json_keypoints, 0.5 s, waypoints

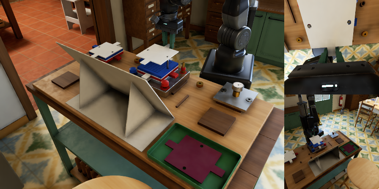R 316 -255 162, 0 0 -100, -29 -96 0, 25. Base. Camera 1228 34 645, -71 -34 -62, -39 92 -6
{"arm": {"points": [315.9, -255.2, 282.4, 322.3, -234.0, 162.4, 309.2, -276.7, 162.5]}, "base": [0.0, 0.0, 0.000]}

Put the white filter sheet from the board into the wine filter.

{"arm": {"points": [315.6, -254.3, 248.7, 318.6, -244.7, 128.7, 312.6, -264.1, 128.7]}, "base": [-0.1, -0.1, 0.000]}
